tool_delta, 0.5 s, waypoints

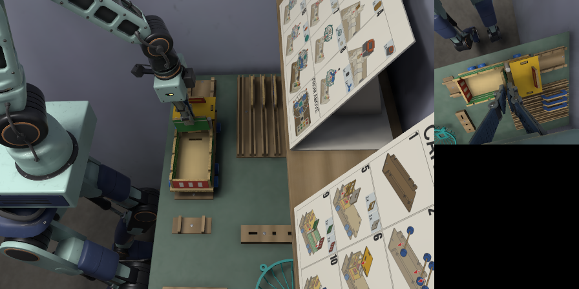R -136 871 699, 13 99 4, 4 -5 100, 5. Base. Camera 1024, -6 82 57, 100 7 0

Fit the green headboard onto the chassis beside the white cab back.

R504501510500500500499 B500500500
